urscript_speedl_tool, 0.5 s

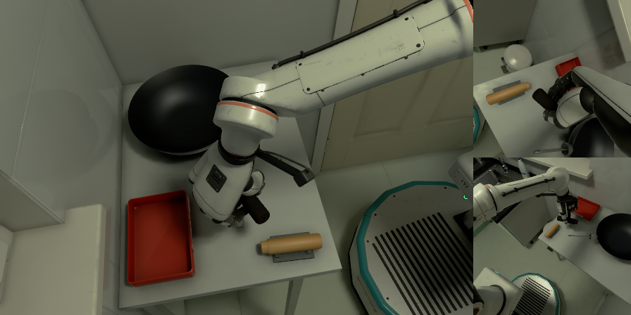R -33 685 342, 26 89 37, -73 43 -54, 26, tips 21 43 176, 33 90 178, 9 91 178, -14 61 79, -31 59 72. Base. Camera 1611, -7 84 54, 100 8 0

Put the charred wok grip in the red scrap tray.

speedl(in_tool([-0.117, 0.247, -0.034, -0.40, 0.00, 0.72]), a=5)
rq_move(233)
set_thumb([0.000, 0.000, 0.000])
set_index([0.000, 0.000, 0.000])
set_middle([0.000, 0.000, 0.000])
set_ring([0.000, 0.000, 0.000])
set_little([0.000, 0.000, 0.000])
set_base([0.000, 0.000, 0.000])
